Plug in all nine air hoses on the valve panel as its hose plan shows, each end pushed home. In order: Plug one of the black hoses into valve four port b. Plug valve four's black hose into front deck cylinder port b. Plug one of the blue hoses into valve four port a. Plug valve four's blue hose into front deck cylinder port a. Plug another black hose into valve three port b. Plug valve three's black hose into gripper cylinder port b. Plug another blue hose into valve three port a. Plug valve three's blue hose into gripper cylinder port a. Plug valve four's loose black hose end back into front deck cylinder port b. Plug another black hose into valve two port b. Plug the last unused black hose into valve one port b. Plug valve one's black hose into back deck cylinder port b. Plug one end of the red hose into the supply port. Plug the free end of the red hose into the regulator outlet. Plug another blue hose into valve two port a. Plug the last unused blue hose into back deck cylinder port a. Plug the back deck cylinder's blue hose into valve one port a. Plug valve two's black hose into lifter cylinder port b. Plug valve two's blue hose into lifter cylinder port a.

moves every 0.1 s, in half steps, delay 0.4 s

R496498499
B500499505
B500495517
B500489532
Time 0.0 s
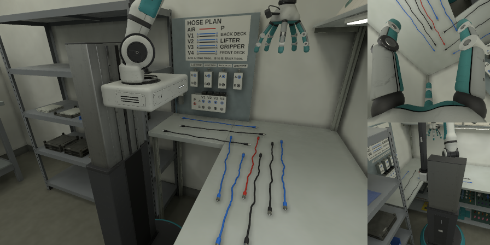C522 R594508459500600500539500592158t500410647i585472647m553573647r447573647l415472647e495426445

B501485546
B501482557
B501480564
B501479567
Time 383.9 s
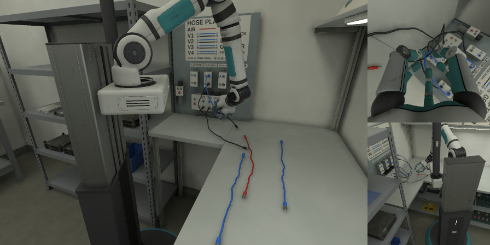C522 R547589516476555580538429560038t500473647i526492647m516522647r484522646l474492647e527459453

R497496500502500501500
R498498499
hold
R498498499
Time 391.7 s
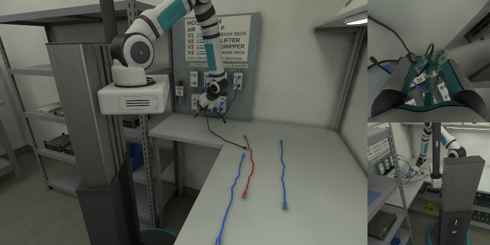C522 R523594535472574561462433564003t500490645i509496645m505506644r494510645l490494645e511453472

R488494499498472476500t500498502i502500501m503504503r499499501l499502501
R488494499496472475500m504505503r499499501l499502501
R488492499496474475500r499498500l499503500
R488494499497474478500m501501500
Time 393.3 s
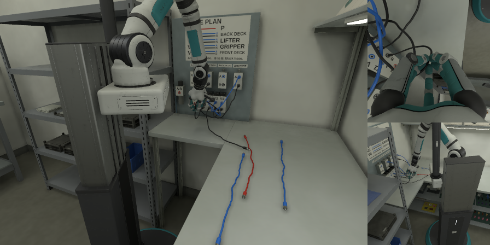C522 R515591535492592537400491500010t500488647i512496647m508511647r492511647l487494647e492441475

R488496499496470479500
R488498499496470479500
R489496502496470479500r501494498
R489496502496470479500
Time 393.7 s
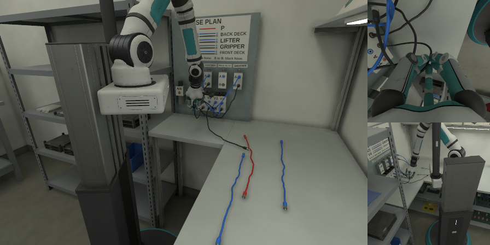C522 R513590536499594534403507477010t500488647i512496647m508511647r492511647l487495647e488440476

R488496499496470479500r501494497l503508497
R487496500496472479500
R489498502496470479500
R490498500494470481500
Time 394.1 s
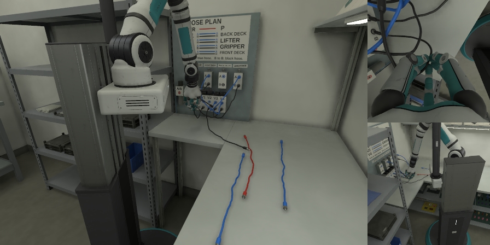C522 R511590537506595531413521455010t500488647i512496647m508511647r492511647l487495647e484439477

R488498499494470481500
R487498500494470481500l503508497
R489498502494470481500
R490498500493470480500r502493497
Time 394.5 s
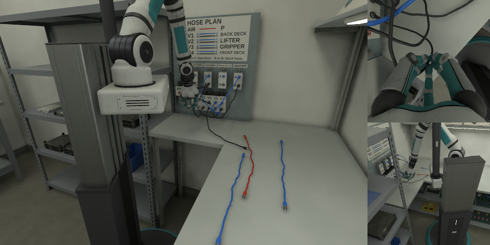C522 R509589537514594531430531436010t500488647i512496647m508511647r492511647l487495647e481438478

R490498500493472480500
R489496502494470481500l504509497
R489496502494470481500l504509497
R490498500494470478500l503509497
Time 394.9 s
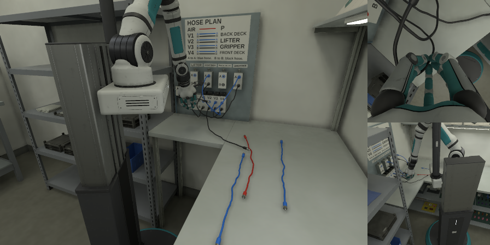C522 R507589538521593531452537420010t500488647i512496647m508511647r492511647l488495647e477438479

R489498502493470480500r501492497l503508496
R490498503494470481500l503508496
R490498503494472481500
R489498502493472480500
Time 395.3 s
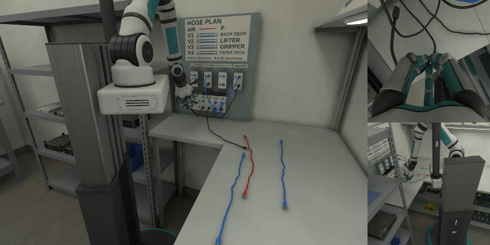C522 R505588539528591532478538410010t500488647i512496647m508511647r493512647l488496647e474438480

R489496502493470480500r501492497
R490496503494470481500
R492498501494474481500
R492498501495478484500
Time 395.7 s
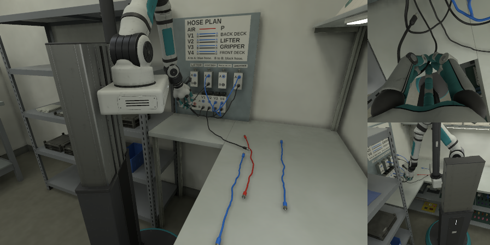C522 R503588540534587535505535407010t500488647i512496647m508511647r492511647l488496647e471438482

R494498501497482488500
R496498499497486490500r502491497
Rr502491496l503509496
hold
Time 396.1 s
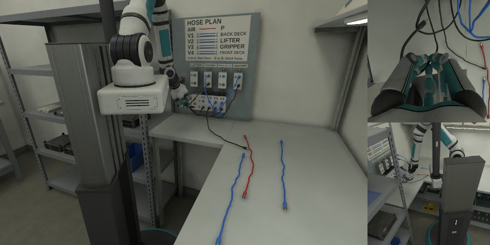C522 R501588541539584538529528409010t500488647i512496647m508511647r492511647l488496647e469439483

R501498498500500500500
hold
hold
R498498499
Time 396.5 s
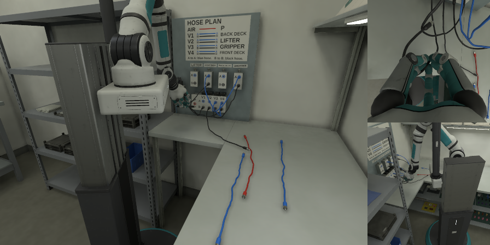C522 R500587541541582540538524411010t500488647i512496647m508511647r492511647l488495647e468439484

hold
Rl502510497
R500498497501498498500
R498498499499492494500
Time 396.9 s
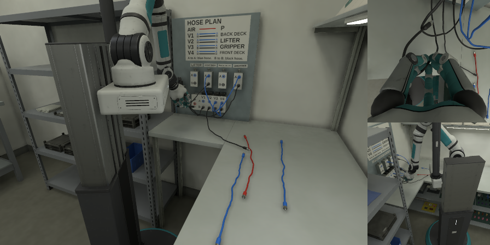C522 R501587541541582540538524411009t500488647i512496647m508511647r492510647l488495646e468439484

R494498501496486489500
R492498501494478485500
R492498501493472480500l502511497
R490498503492472477500
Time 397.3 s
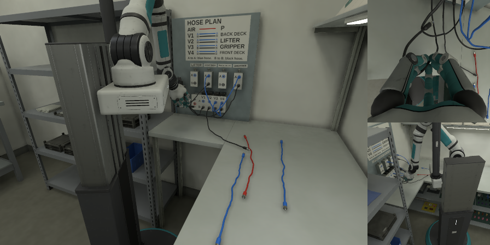C522 R500587541541582541540524411010t500488647i512496647m508511647r492510647l488495646e468440484

R489498502493472480500
R489498502493472480500
R490496503492472477500
R489496504492472477500
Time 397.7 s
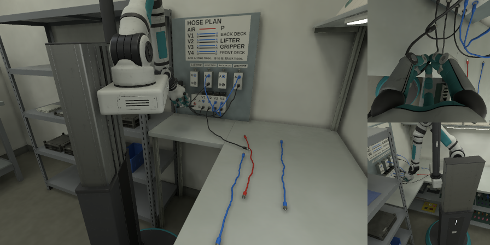C522 R499587542544578544557513419010t500488647i512496647m508511647r492511647l488496647e466441486

R490498503494472478500
R490498503494472478500
R490498503492472477500r503491496
R490498503492474477500
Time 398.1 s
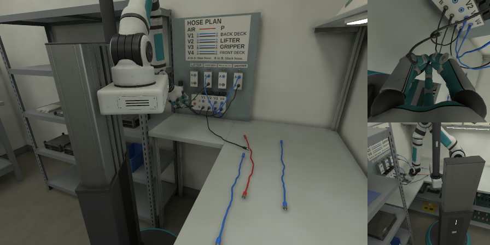C522 R496586544547573550574497433010t500488647i512496647m508511647r492511647l488496647e464442488

R490498503492474477500
R490496503493472475500
R490496503495474476500
R489498504495474476500r503490495
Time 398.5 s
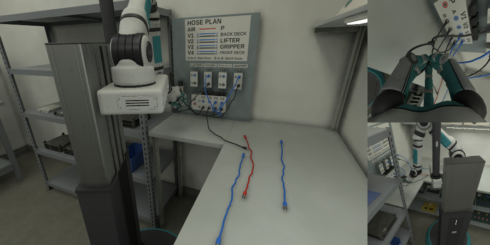C522 R494586545548567556585480451010t500488647i512496647m508511647r492511647l488496647e462444490

R489498504493474475500
R490496503493474475500
R490498503493476475500r504490495
R490498503495476474500l502511497
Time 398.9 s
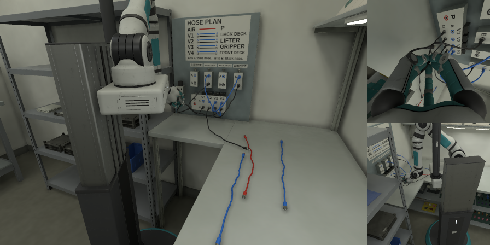C522 R492586546548561563587462470010t500488647i512496647m508511647r492511647l488496647e461447493

R489496504496476475500
R490498503497480480500
R494498501498484483500
R497498500498490489500
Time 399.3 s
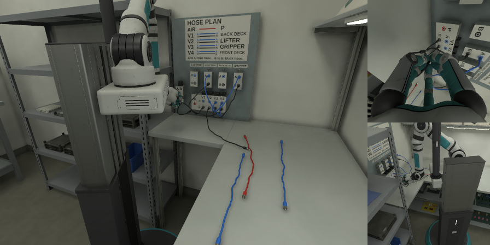C522 R490585548547555569582444489010t500488647i512496647m508511647r492511647l488496647e460450495

R498498499499494494500
R498498499501496496500r504489494l501512496
hold
hold
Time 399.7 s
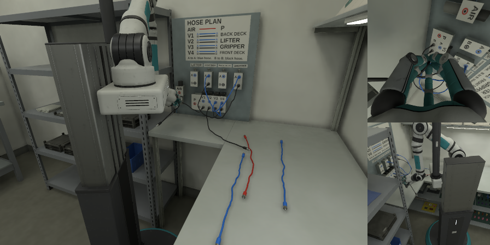C522 R488585549545550574573432502010t500488647i512496647m508511647r492511647l488496647e459452497

Rl500512497
hold
hold
R504500498
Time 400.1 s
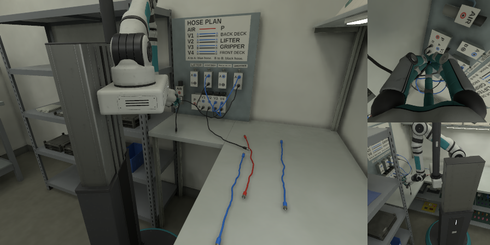C522 R487585549544549575571430503010t500488647i512496647m508511647r492511647l489496646e459452497

hold
hold
hold
Rl499512498
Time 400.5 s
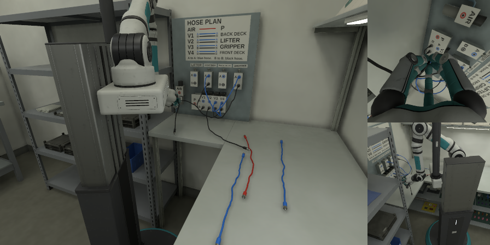C522 R487585549544549575571430503010t500488647i512496647m508511647r492511647l489496646e460453497

hold
hold
hold
R502498497501504506500
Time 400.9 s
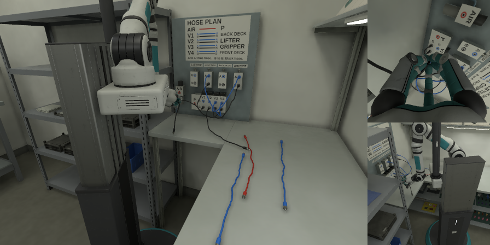C522 R488585549544549575571430503010t500488647i512496647m508511647r492511647l489496646e460453497

R504498495502510511500
R506496492502516517500l499512498
R508496493504518521500r505489494
R510496493505522524500
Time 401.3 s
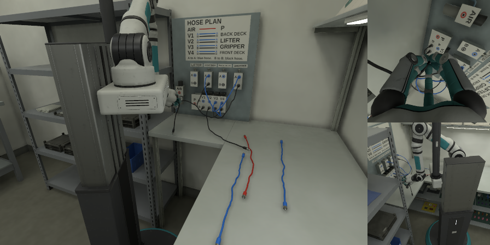C522 R488585549544549575572431503010t500488647i512496647m508511647r492511647l488496646e460452497

R512496491505524526500l498512498
R512496491507524528500
R509496492507524525500
R509496492507526525500
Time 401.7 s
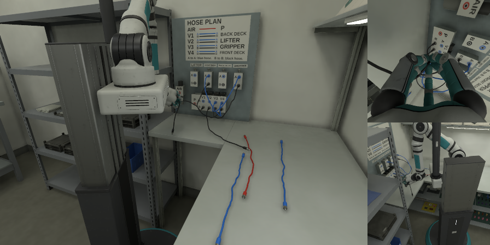C522 R489585548546554571581441492010t500488647i512496647m508511647r492511647l488496646e460449495

R510496493507526525500
R512496491507526525500r505488494
R510496493507526525500
R509496492508526523500
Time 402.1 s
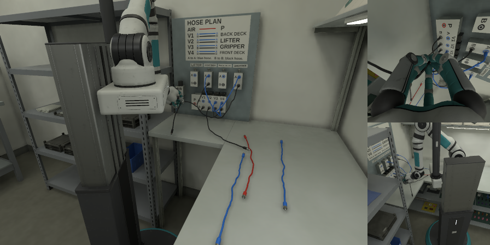C522 R492584546548560564587459473010t500488647i512496647m508511647r492511647l488496647e461445491

R509496492508526523500
R510496493508526523500
R510496493508526523500
R510496493508528523500
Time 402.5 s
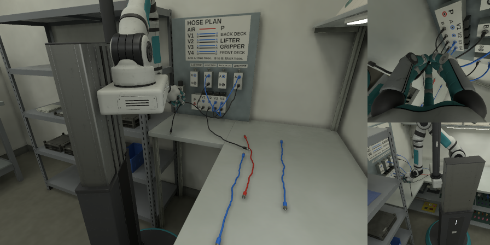C522 R494584545548566558586478454010t500488647i512496647m508511647r492510647l488496647e462442488

R509496492508528523500
R509496492508526523500
R510496493509526522500
R510496493509528522500
